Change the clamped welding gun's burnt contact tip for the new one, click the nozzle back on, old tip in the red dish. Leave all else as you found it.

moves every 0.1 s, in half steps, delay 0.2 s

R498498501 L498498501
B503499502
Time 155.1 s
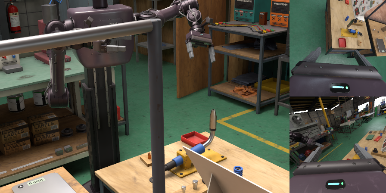C519 R483584645599507484483518403110e399648670 L563614681509573432414471457110e548571802

R496500501 B511495508
B523490517
B533486525
B542483530
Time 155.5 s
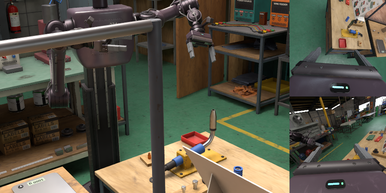C519 R485583643599507487486518403110e401648664 L565613680511573432415471455110e547571799

B548480534
B551479538
B551480538
B549481537
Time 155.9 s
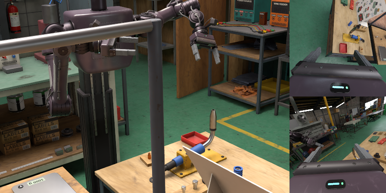C519 R495584623600507497496518402110e409648637 L570614669518573434420471447110e540571787

B545482534
B538484529
B529487522
B519492514
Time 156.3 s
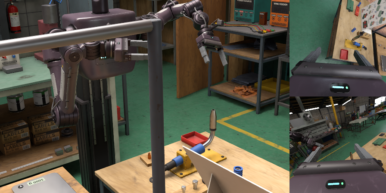C519 R506584609599507507506518402110e418648617 L577614662524573436426471439110e535571778

B509497506
hold
hold
hold
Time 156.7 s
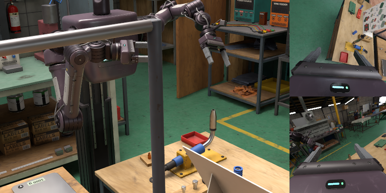C519 R511584604599507511509518402110e423648606 L579614659526573437428471437110e532571772

hold
hold
hold
hold
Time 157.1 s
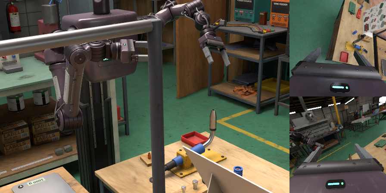C519 R511584605599507510509518402110e423648607 L579614660526573437428471437110e533571772

hold
R512522501498502506460e477500492
R530548496498506514500e455496482
R545568493497508520500e449490472
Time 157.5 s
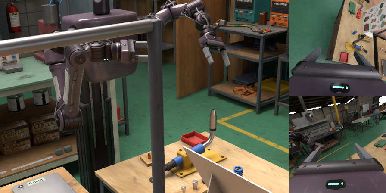C519 R512586605599509510508518402110e421648606 L579614660526573437428471437110e533571772

R553580493496510522500e468490479
R557588494496512524500
R559590495493512525500
R559590495493512525500
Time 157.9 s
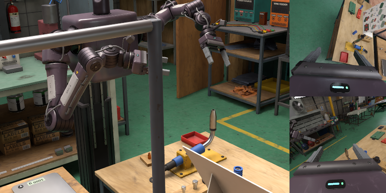C519 R524603603597526502498516401085e415647602 L579614659526573437428471437110e533571772

R557588494494512523500
R555588494494512523500e523506514 L496498499
R556588492494514523500e525500507
R557584494494514523500
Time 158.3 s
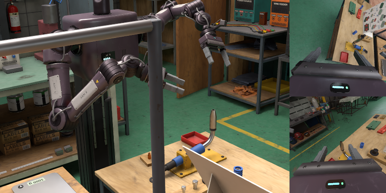C519 R538624601590544492486509401070e420648605 L579614659526573437428471437110e533571772

R553580495494514521500
R543564495494512515500
R530546496495508511500
R513522497
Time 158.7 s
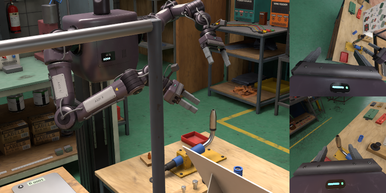C519 R550642600580557481475502403070e425644601 L579614659526573437428471437110e533571772

hold
hold
R498496501500500500500
hold
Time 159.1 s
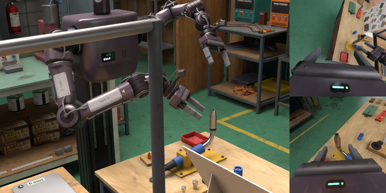C519 R552645600578559479474500403070e427643599 L579614659526573437428471437110e533571772

hold
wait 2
R496498501
R493496502
hold
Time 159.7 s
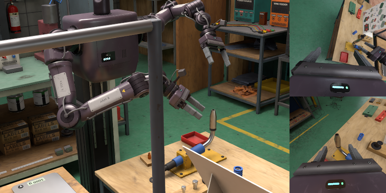C519 R552644600578559479474500403070e427643599 L579614659526573437428471437110e533571772

hold
hold
R516514494500500500476e511496497
R536528489e521490491
R545534487e528486489
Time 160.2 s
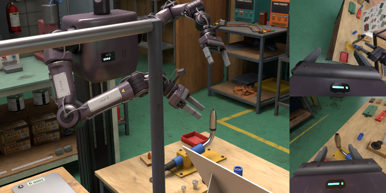C519 R552645600578559479474500403070e427643599 L579614659526573437428471437110e533571772

R545534487e529484491
R540530488e528486497
R532522490e525490498
R520518495e519494499
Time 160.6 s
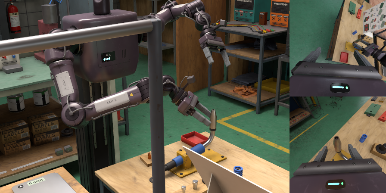C519 R563653597578559479474500403055e434640598 L579614659526573437428471437110e533571772

R513510497e514496502
R504504499
hold
hold
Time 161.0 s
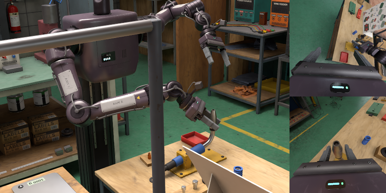C519 R568656595578559479474500403046e436639598 L579614659526573437428471437110e533571772

R498498499500500500460
R498498499500500500460
R498498501500500500460
hold
hold
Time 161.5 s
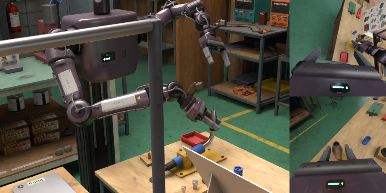C519 R568656595578559479474500403046e437639598 L579614659526573437428471437110e533571772

R496498499501500498469
hold
hold
R498494501
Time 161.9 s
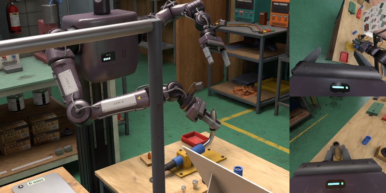C519 R568656595578559479474500403025e436639598 L579614659526573437428471437110e533571772

R498488501
R498480501
R498472501498500499500
R498462501
R498454501
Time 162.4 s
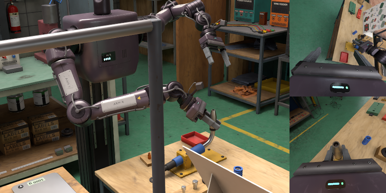C519 R568656595577560479474500403025e437639598 L579614659526573437428471437110e533571772

R496460501
R498470499
R499464498
R498456499
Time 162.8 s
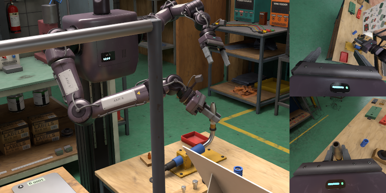C519 R567648595578558479474500403025e439638598 L579613660526573437428471437110e533571772

R496450501e523500516
R495448503
R495460503
hold
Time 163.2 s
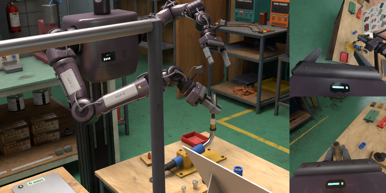C519 R568638595578559479474500403025e443638601 L579614659526573437428471437110e533571772

R498496499
hold
hold
R479494478502506501500 L491506481511516489460
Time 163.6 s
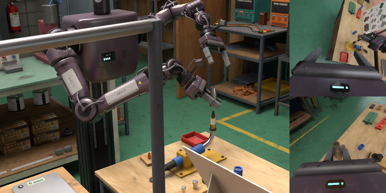C519 R568634595578559479474500403025e444638601 L579614659526573437428471437110e533571772

R460490454501512502500 L484514459524534479460
R450490439501514502500 L481518439531544475460
R444488431501516502500e481512508 L481520433534550472500
R453490444501512502500 L483516448527542476460
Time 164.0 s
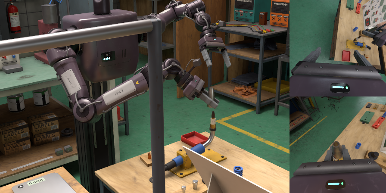C519 R562633589576560474468500405025e441639601 L577616653523578442416486448103e549571762

R474492472499506502500 L488508474514524487460
R484492492500504500500 L492502490508512494460
R487492494500504500500 L493500494505510495473
R489496489500504500500 L492500490505510497500
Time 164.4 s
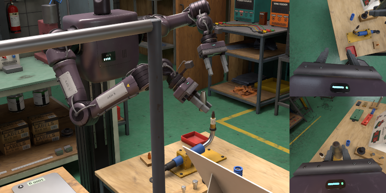C519 R555632578573561469461500408025e439641602 L575619643521584450405506471045e563576749

R487498486 L493502486505510497500
R487498486500502500500 L493504486505510495500
R489496489500504500500 L492502490505510495500
R488494491 L492502492505510495500
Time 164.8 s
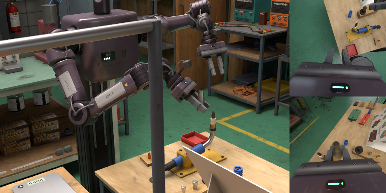C519 R552631576572561468459500409025e438641602 L574620641519586452403510479026e567578744

R488494491500502500500 L492502490505510495500
R486496490500504500500e501498498 L493502488505510497500e513498473
R487496488e500502500 L495502488507510496500e509484480
R487496488500502500500 L497500489505510495500e508484479
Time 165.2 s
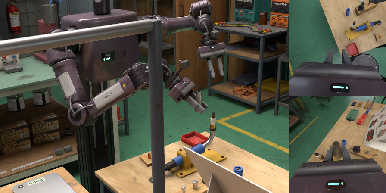C519 R550631574571561466457500410025e437641602 L573621638518587454402514487026e570580738

R487496488500502500500 L494502490507510496500e510488478
R482494481500506500500 L492504483510516494500e513484466
R460490454499512502500 L483514454520542487500e526466426
R437484425500518500500 L476522427532568482500e530444380
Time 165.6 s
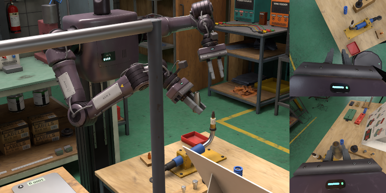C519 R548630570570561464455500411025e437642603 L573622636517589458402517496026e572576733

R427484410500520500500 L473526416536578481500e519430366
R427484410500522500500 L471526416535580484500e498420365
R427480415498522499500 L471524420534582490500e479416366
R426480418498520499500 L475524423531582494500e461422366
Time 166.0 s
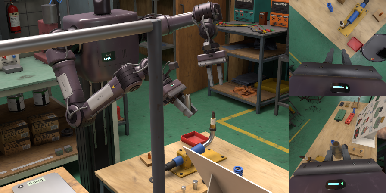C519 R535627554565562455443500418025e434643603 L568627619511596473416523549026e576561706

R428480421497520497500 L477524424528582497500e448440366
R435482425497520497500 L477524430525578500500e441462373
R445484436499516498500 L482526452518562503500e453486405
R460488454499512498500 L489524479512544503500
